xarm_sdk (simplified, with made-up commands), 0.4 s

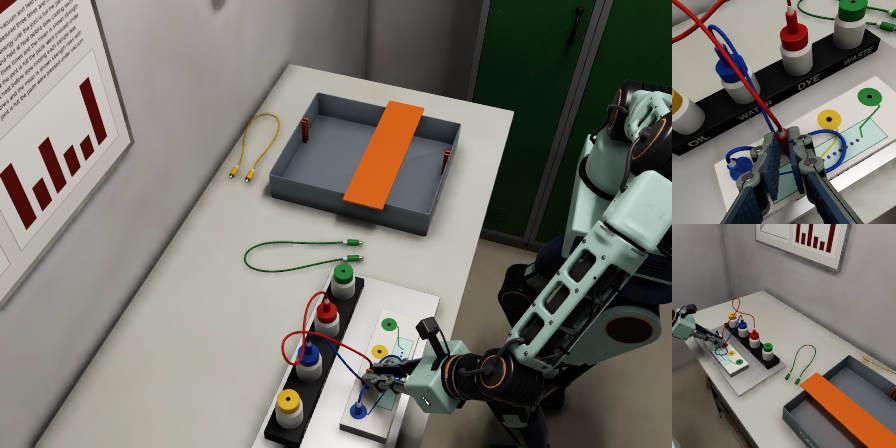R 345 486 74, 68 -20 -71, -28 -96 1, 11. Base. Camera 218 1067 1105, 22 -63 -74, -94 -33 0
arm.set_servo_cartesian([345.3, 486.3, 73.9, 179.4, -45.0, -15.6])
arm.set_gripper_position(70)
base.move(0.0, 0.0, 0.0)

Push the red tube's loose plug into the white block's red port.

arm.set_servo_cartesian([344.5, 486.6, 54.9, 179.0, -43.1, -21.1])
arm.set_gripper_position(0)
base.move(0.0, 0.2, 0.0)
